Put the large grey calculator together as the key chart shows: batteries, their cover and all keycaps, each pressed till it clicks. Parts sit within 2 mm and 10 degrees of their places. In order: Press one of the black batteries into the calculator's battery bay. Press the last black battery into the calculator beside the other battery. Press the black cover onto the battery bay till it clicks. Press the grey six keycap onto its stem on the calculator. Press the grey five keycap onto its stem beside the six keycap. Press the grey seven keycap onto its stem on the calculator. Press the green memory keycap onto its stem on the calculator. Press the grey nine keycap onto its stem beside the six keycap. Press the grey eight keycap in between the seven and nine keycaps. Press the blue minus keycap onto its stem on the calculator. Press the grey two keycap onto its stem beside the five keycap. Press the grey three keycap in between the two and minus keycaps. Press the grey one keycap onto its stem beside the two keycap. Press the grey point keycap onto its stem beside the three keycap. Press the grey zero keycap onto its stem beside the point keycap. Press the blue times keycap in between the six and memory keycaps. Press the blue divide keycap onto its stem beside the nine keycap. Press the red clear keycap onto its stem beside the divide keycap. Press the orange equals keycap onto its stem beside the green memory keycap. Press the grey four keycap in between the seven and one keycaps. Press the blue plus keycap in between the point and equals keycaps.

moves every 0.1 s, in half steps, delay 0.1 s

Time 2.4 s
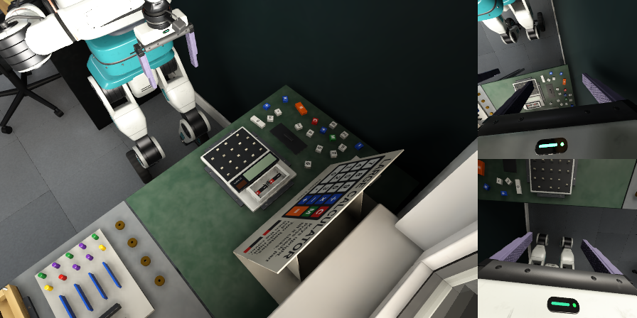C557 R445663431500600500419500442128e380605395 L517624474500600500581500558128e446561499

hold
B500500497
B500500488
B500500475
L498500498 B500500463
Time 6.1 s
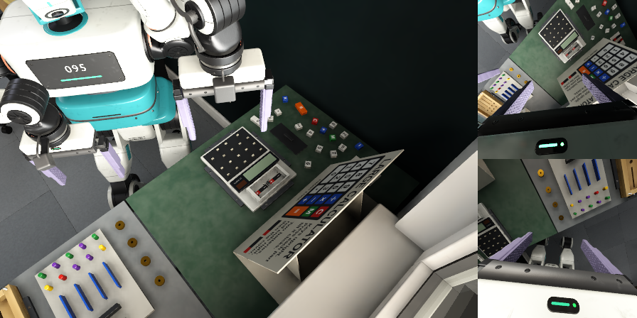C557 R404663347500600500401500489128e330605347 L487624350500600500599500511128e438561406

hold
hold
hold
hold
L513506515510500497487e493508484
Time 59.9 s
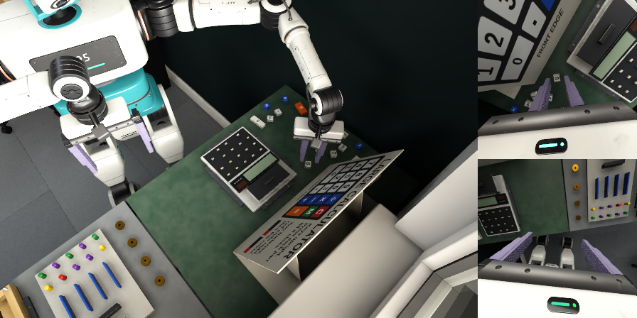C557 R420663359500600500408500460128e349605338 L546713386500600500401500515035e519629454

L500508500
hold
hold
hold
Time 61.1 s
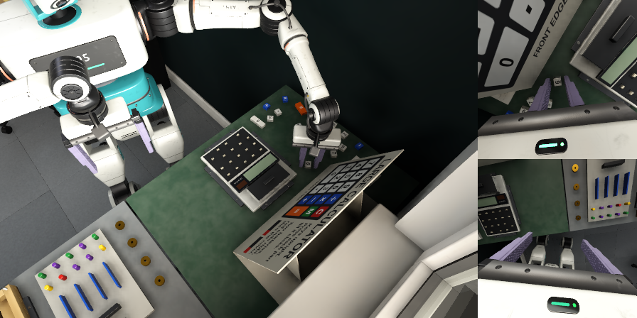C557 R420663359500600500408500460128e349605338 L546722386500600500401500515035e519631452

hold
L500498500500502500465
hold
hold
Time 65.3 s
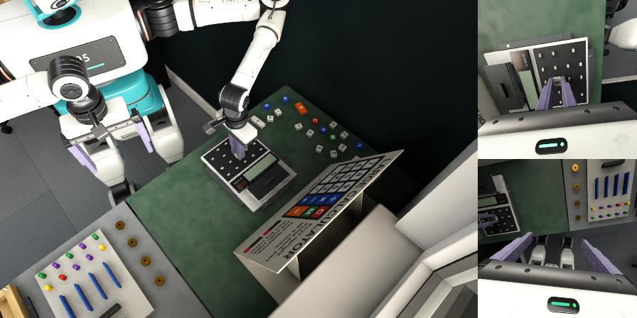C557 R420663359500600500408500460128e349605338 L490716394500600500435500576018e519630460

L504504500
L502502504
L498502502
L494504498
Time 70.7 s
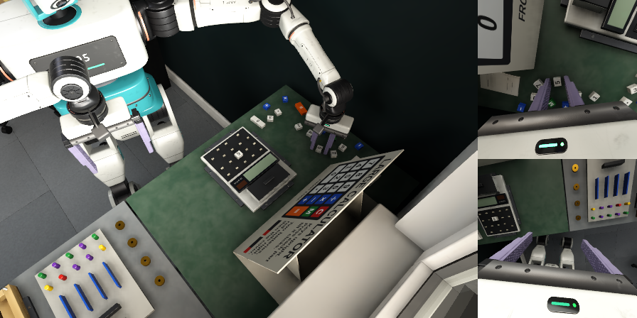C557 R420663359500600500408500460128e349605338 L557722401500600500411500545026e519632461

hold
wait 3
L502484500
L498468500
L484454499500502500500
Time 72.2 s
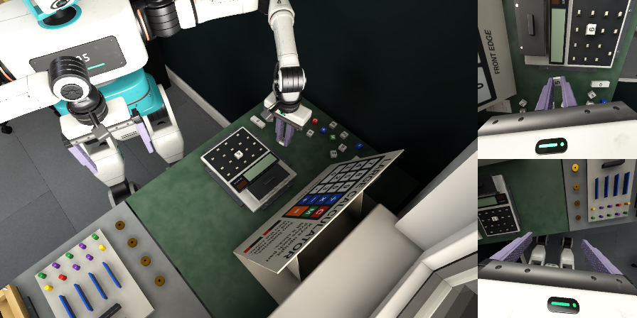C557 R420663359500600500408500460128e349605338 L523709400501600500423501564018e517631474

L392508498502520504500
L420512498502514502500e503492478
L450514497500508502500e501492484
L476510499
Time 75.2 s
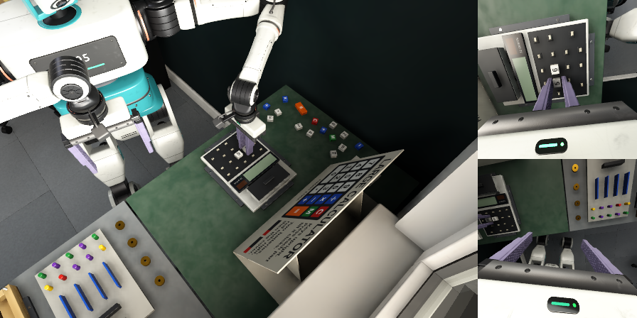C557 R420663359500600500408500460128e349605338 L496718400500600500435500576023e518631469

L502474498
L504464498
L512462501500496502505
L540474498500486500500
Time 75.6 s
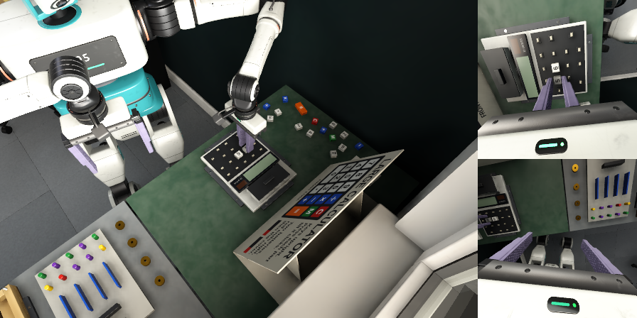C557 R420663359500600500408500460128e349605338 L497712399501600500435500576023e518630470

L570490496500474500500
L600498495500464500500
L624500495500456500500
L635500493500452500500
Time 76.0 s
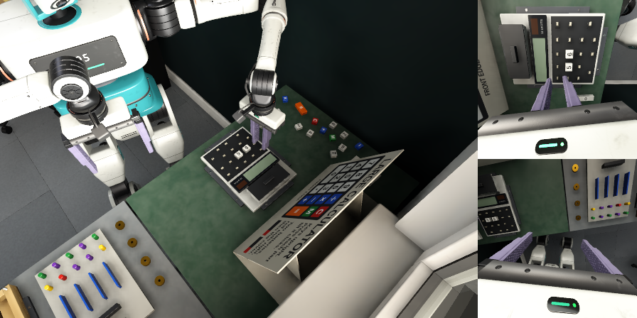C557 R420663359500600500408500460128e349605338 L511709398500600500422500563028e517630473

L637500491500450498500e504490470
L637502491500450498500e506488458
L637502493500452498500e507492448
L629508493500456498500e505496436
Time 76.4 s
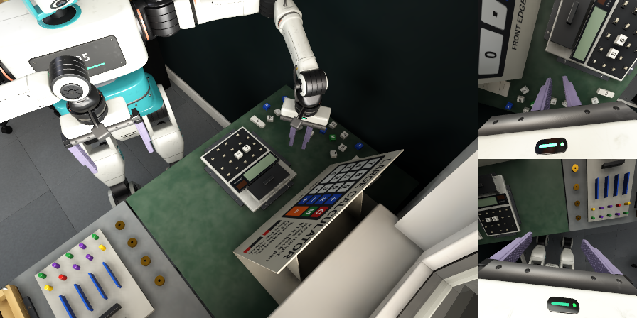C557 R420663359500600500408500460128e349605338 L541709397499600500404499529028e518629467

L615514492500460496500
L584520494500470496500
L552524497500482496500
L526520497500492496500
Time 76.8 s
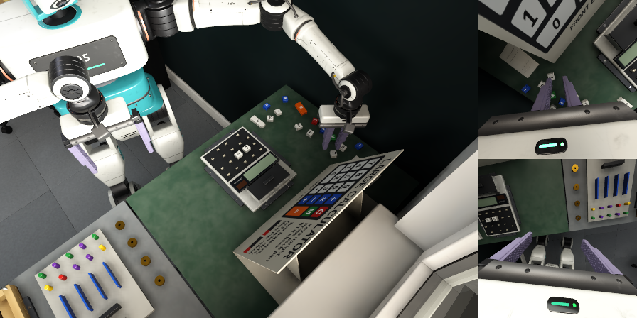C557 R420663359500600500408500460128e349605338 L565712396499600500400499500028e519629452

L508512498
L500506498
hold
hold
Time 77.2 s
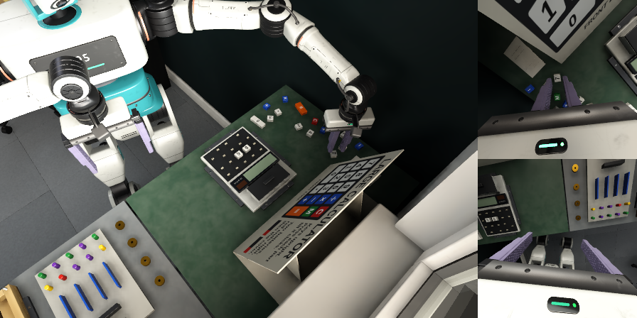C557 R420663359500600500408500460128e349605338 L568715395500600500400500496028e519631449

hold
L500514500500498500500
L500528500500496500500
L500532500500496500500
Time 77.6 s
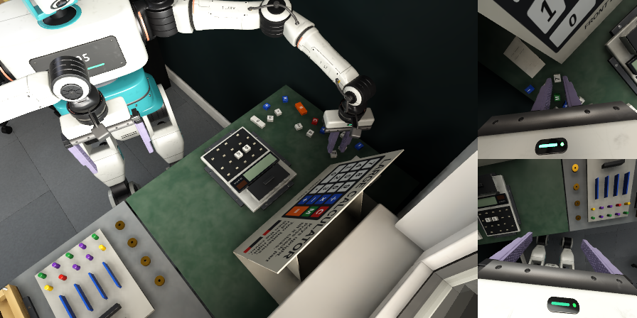C557 R420663359500600500408500460128e349605338 L568716395500600500400500496028e519631449

L502528500
L502518500
L500508500
hold
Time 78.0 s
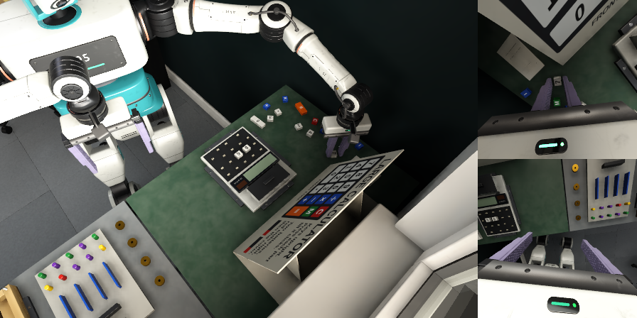C557 R420663359500600500408500460128e349605338 L569722395500600500400500494028e519634447

hold
L500500500500500500472
hold
hold
hold
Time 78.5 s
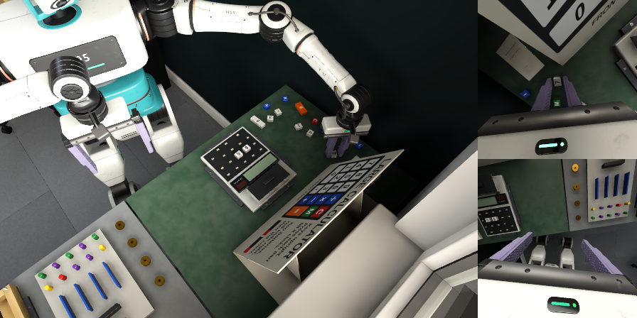C557 R420663359500600500408500460128e349605338 L569722395500600500400500494020e519634448

hold
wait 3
L500486500
L498468500
L484454501500506500500
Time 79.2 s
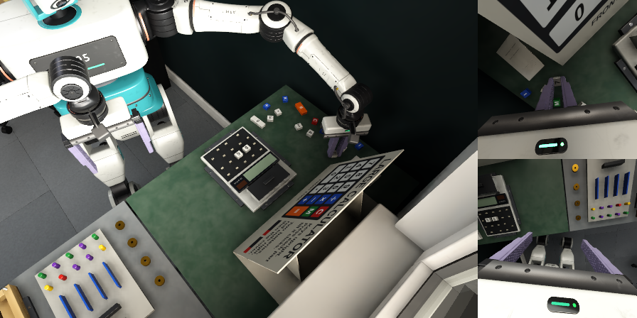C557 R420663359500600500408500460128e349605338 L569721395500600500400500494018e519633448

L466448504500516500500
L434456505500530502500
L404470505500542502500
L385486508502550502500
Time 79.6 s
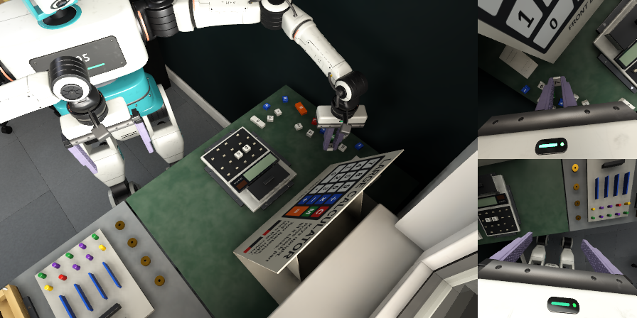C557 R420663359500600500408500460128e349605338 L560711396501600500400501507018e519629457

L375496509502554502500
L371502507500556502500
L373502507500556502500
L379504508502552504500
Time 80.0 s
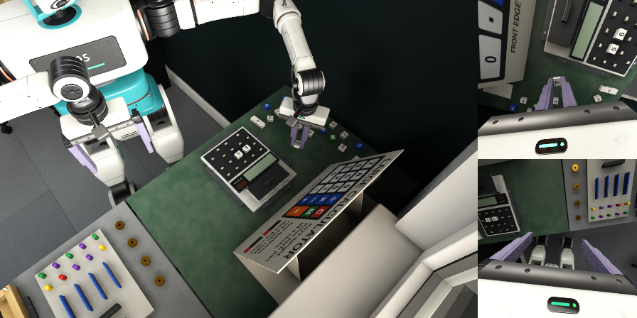C557 R420663359500600500408500460128e349605338 L534709397502600499411502545018e518630471

L392506506502546504500
L422512506502534502500
L452514503502522502500
L476512501
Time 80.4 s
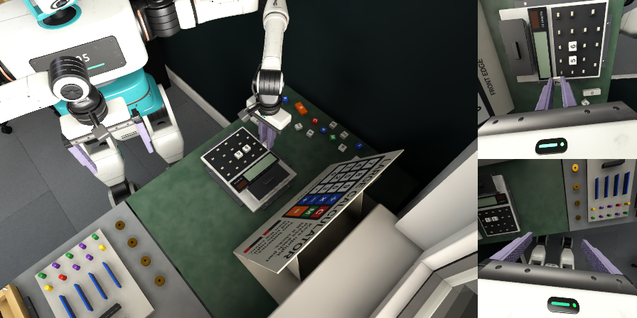C557 R420663359500600500408500460128e349605338 L510710399501600500433501574018e517631473

L494508502
L500504500
L500502500
hold
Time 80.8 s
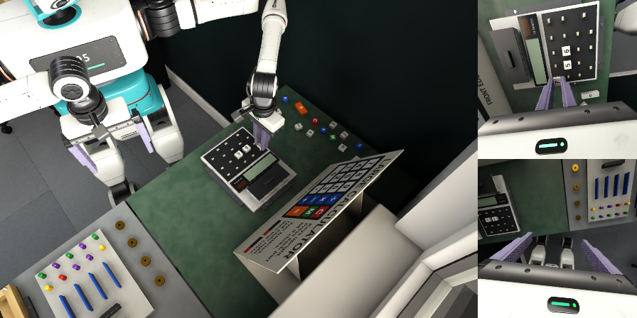C557 R420663359500600500408500460128e349605338 L509712399500600500434500575018e517631473

L500500500500502500500
hold
hold
L500512500e500494498
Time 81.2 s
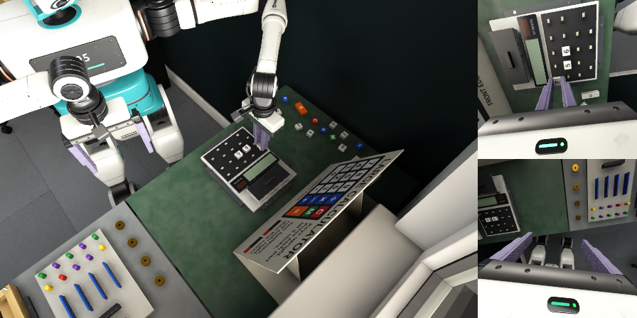C557 R420663359500600500408500460128e349605338 L509712399500600500435500576018e517631473

L500522500
L500522500
L500518500
L500516500
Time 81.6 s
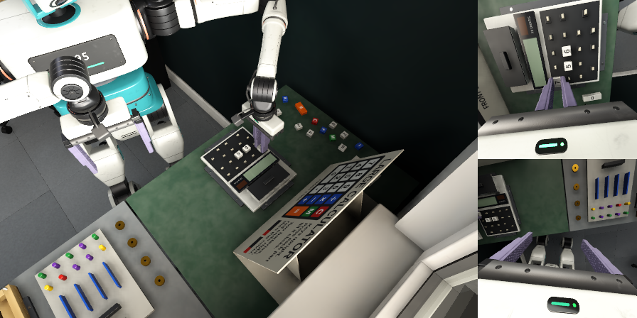C557 R420663359500600500408500460128e349604338 L509716399500600500435500576018e518631472

L500516500
L500522498
L500524500
L500518500
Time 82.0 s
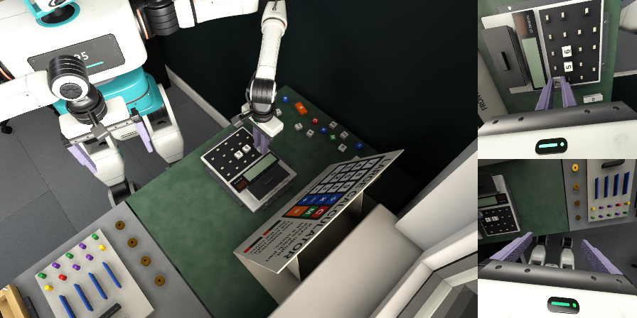C557 R420663359500600500408500460128e349604337 L508717399501600500435500576018e518631471

L500510500
L500508500
hold
hold
hold
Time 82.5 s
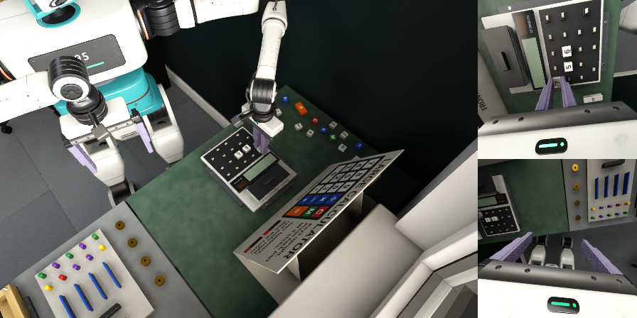C557 R420663359500600500408500460128e349604337 L508717399500600500435500576018e518631471

L500508500500500500510
L500508500500500500505
hold
hold
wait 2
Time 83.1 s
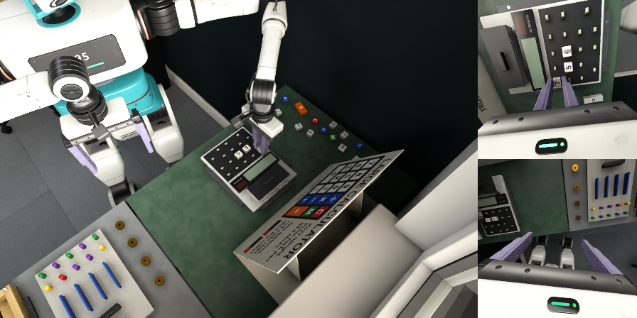C557 R420663359500600500408500460128e349604338 L508718399500600500435500576023e518631471

L500496500
L500486498
L502472498
L504464500
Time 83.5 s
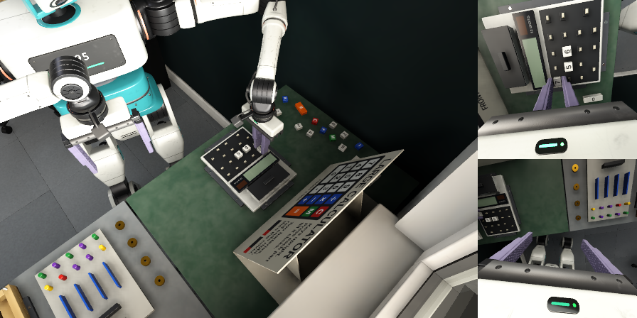C557 R420663359500600500408500460128e349604338 L509716399500600500435500576023e518631471

L510462505500504500508
L534474508500512500500
L559490513500520500500
L587498517500528500500
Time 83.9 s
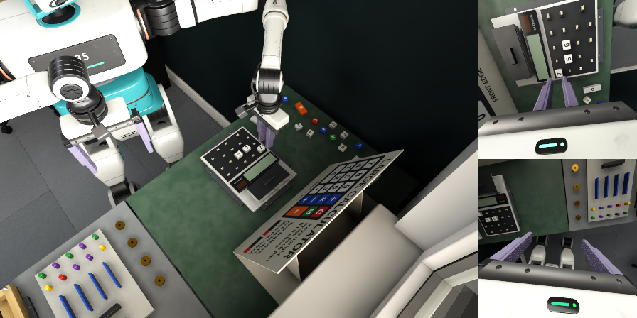C557 R420663359500600500408500460128e349604338 L514709400500600500440500580023e517630474

L607500522500534500500
L615500524500538500500
L617500524500540500500
L617500522500540498500
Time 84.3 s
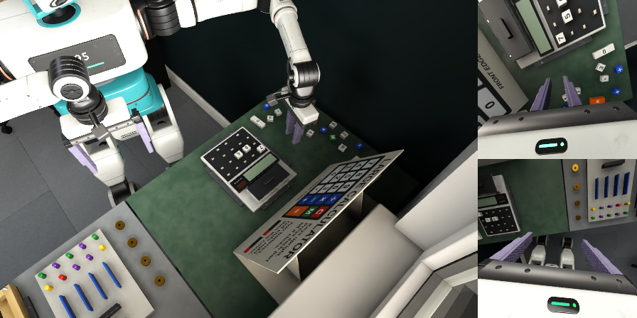C557 R420663359500600500408500460128e349604337 L537709405499600500463500593031e516631477

L615502522500538496500
Re500500502 L609508522500536498500e508492462
L599516519500532498500e509492452
L575518512500524496500
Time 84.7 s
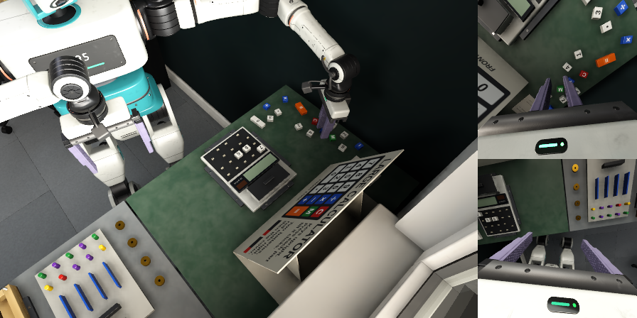C557 R420663359500600500408500460128e349604338 L562710410499600500490500600031e518630471

L544522508500516496500
L520518503
L506512500
L500506498
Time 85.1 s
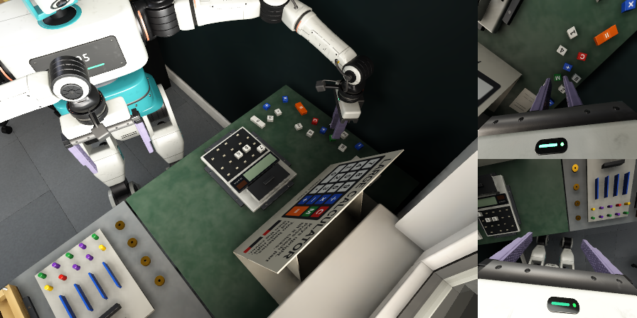C557 R420663359500600500408500460128e349604338 L570714411500600499500501600031e519630464

hold
L500502500
hold
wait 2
L502514500
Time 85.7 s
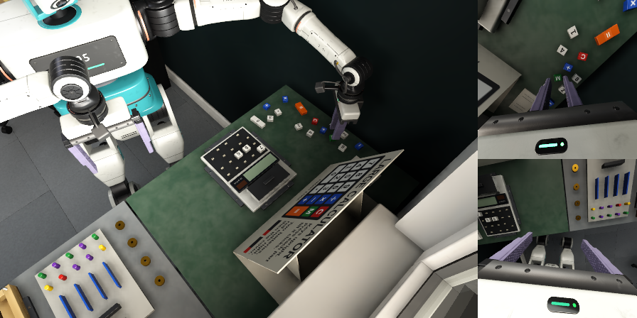C557 R420663359500600500408500460128e349604338 L570715411500600500500500600031e519631464

L502528500
L500532500
L500528502
L500518502
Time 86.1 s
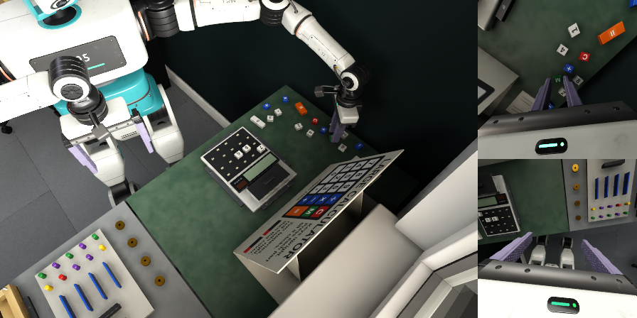C557 R420663359500600500408500460128e349604338 L570720411500600500500500600031e519632463

L500508500
L500502498
hold
L500500500500500500469
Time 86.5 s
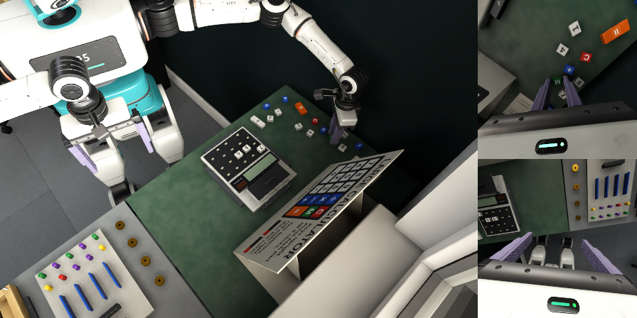C557 R420663359500600500408500460128e349604338 L571722411500600500500500600031e519633462

L500500500
hold
hold
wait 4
L500484500
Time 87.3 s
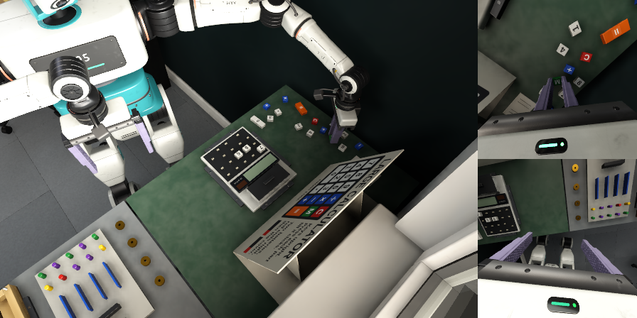C557 R420663359500600500408500460128e349604338 L571722412500600500500500600021e519633462

L498468500500502500500
L486454495500504500500
L468450490502508500500
L439456481502516500500
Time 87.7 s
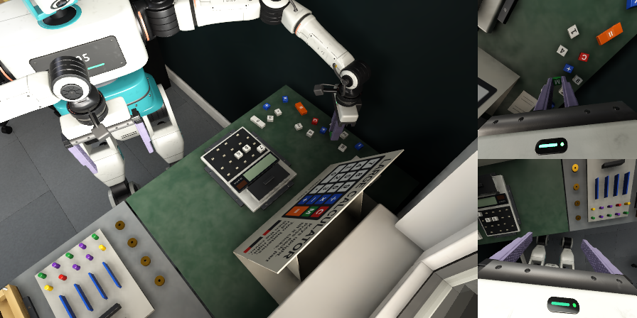C557 R420663359500600500408500460128e349604338 L569716411501600499501501600021e519631465

L413470473500522502500
L396486468500528502500
L386496464500530502500
L384500464500530502500
